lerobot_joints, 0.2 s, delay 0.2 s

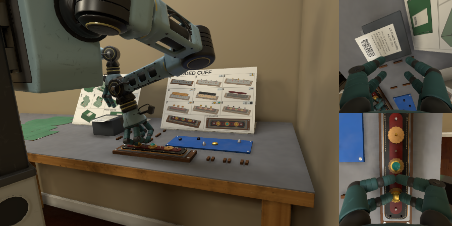R joints 76 3 -112 104 -112 91 86, 301 -5 24, 12 -29 -95, -93 -36 0, 0, tips 19 -6 108, 19 7 108, -19 14 105, -19 -13 105. L joints 84 75 -93 121 -96 83 48, 396 294 141, 0 0 -100, 100 2 0, 40, tips 19 28 131, 19 -28 131, -19 -28 131, -19 28 131. Torso joints 722. Base. Camera -164 -610 293, 69 70 -20, 70 -71 -6
{"right_j1.pos": 75.8, "right_j2.pos": 2.8, "right_j3.pos": -111.6, "right_j4.pos": 103.9, "right_j5.pos": -111.6, "right_j6.pos": 90.9, "right_j7.pos": 85.9, "right_grip.pos": 0, "right_thumb_x.pos": 18.6, "right_thumb_y.pos": -6.4, "right_thumb_z.pos": 108.0, "right_index_x.pos": 18.6, "right_index_y.pos": 7.2, "right_index_z.pos": 108.1, "right_middle_x.pos": -18.6, "right_middle_y.pos": 13.9, "right_middle_z.pos": 104.7, "right_ring_x.pos": -18.6, "right_ring_y.pos": -12.9, "right_ring_z.pos": 104.5, "left_j1.pos": 83.9, "left_j2.pos": 74.7, "left_j3.pos": -92.7, "left_j4.pos": 120.9, "left_j5.pos": -95.8, "left_j6.pos": 83.5, "left_j7.pos": 47.7, "left_grip.pos": 36, "left_thumb_x.pos": 18.6, "left_thumb_y.pos": 28.0, "left_thumb_z.pos": 131.0, "left_index_x.pos": 18.6, "left_index_y.pos": -28.1, "left_index_z.pos": 131.3, "left_middle_x.pos": -18.6, "left_middle_y.pos": -27.8, "left_middle_z.pos": 131.4, "left_ring_x.pos": -18.6, "left_ring_y.pos": 27.9, "left_ring_z.pos": 131.3, "t1.pos": 722.2, "forward.pos": 0.0, "left.pos": 0.0, "turn_left.pos": 0.0}

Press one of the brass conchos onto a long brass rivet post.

{"right_j1.pos": 75.5, "right_j2.pos": 1.6, "right_j3.pos": -112.3, "right_j4.pos": 102.5, "right_j5.pos": -111.4, "right_j6.pos": 91.7, "right_j7.pos": 86.1, "right_grip.pos": 0, "right_thumb_x.pos": 18.6, "right_thumb_y.pos": -6.5, "right_thumb_z.pos": 107.9, "right_index_x.pos": 18.6, "right_index_y.pos": 6.1, "right_index_z.pos": 107.2, "right_middle_x.pos": -18.6, "right_middle_y.pos": 10.1, "right_middle_z.pos": 107.8, "right_ring_x.pos": -18.6, "right_ring_y.pos": -9.6, "right_ring_z.pos": 107.7, "left_j1.pos": 84.1, "left_j2.pos": 74.6, "left_j3.pos": -92.6, "left_j4.pos": 120.7, "left_j5.pos": -95.5, "left_j6.pos": 83.8, "left_j7.pos": 47.5, "left_grip.pos": 36, "left_thumb_x.pos": 18.6, "left_thumb_y.pos": 28.4, "left_thumb_z.pos": 131.0, "left_index_x.pos": 18.6, "left_index_y.pos": -28.2, "left_index_z.pos": 131.2, "left_middle_x.pos": -18.6, "left_middle_y.pos": -27.6, "left_middle_z.pos": 131.3, "left_ring_x.pos": -18.6, "left_ring_y.pos": 28.0, "left_ring_z.pos": 131.2, "t1.pos": 720.4, "forward.pos": 0.0, "left.pos": -0.1, "turn_left.pos": 0.0}
